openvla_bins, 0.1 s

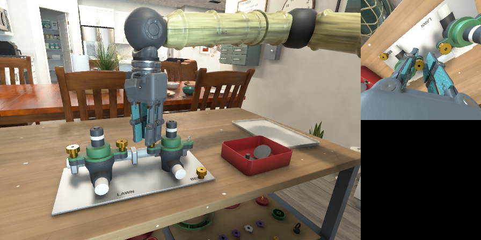R -80 34 490, -4 95 31, -86 -19 48, 23. Camera 1105, 4 -95 -31

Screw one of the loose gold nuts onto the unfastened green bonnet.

128 128 129 127 142 132 39
